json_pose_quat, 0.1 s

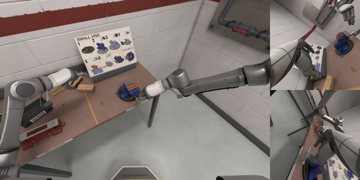R 529 -57 118, 30 42 -86, -50 84 23, 24, tips 14 23 134, 17 78 136, 7 47 80, -11 44 71. L 561 297 224, 54 -13 -83, -57 67 -47, 55, tips 11 -2 134, 17 -100 135, 6 -47 80, -11 -43 71. Base. Camera 132 0 660, 65 -1 -76, -1 -100 0
{"right": {"position": [0.529, -0.057, 0.118], "rotation": [0.203, -0.227, 0.937, 0.174], "gripper": 0.024, "thumb": [0.014, 0.023, 0.134], "index": [0.017, 0.078, 0.136], "middle": [0.007, 0.047, 0.080], "ring": [-0.011, 0.044, 0.071]}, "left": {"position": [0.561, 0.297, 0.224], "rotation": [0.235, -0.367, 0.884, -0.169], "gripper": 0.055, "thumb": [0.011, -0.002, 0.134], "index": [0.017, -0.100, 0.135], "middle": [0.006, -0.047, 0.080], "ring": [-0.011, -0.043, 0.071]}, "base": [0.000, 0.000, 0.000]}

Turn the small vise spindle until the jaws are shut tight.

{"right": {"position": [0.527, -0.058, 0.120], "rotation": [0.200, -0.228, 0.937, 0.174], "thumb": [0.014, 0.022, 0.134], "index": [0.016, 0.079, 0.135]}, "left": {"position": [0.562, 0.298, 0.224], "middle": [0.007, -0.047, 0.080], "ring": [-0.011, -0.044, 0.070]}}
